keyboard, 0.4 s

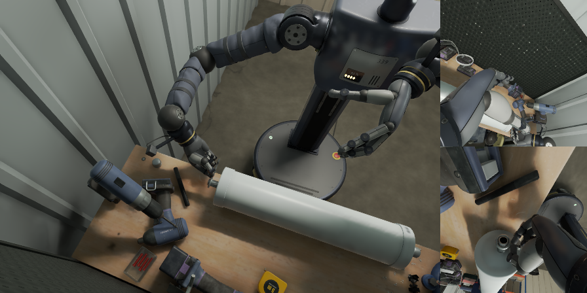R -11 825 321, 73 20 -66, -9 98 19, 0, tips 18 36 106, 19 52 108, 7 44 67, -10 41 59, -22 40 53. L 233 477 301, -95 30 0, -5 -15 99, 96, tips 15 12 123, 21 -106 124, 4 -106 125, -13 -107 122, -28 -104 102. Camera 881, 0 89 46, 100 -1 0

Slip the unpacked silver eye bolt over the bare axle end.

R> d3 s1 l1
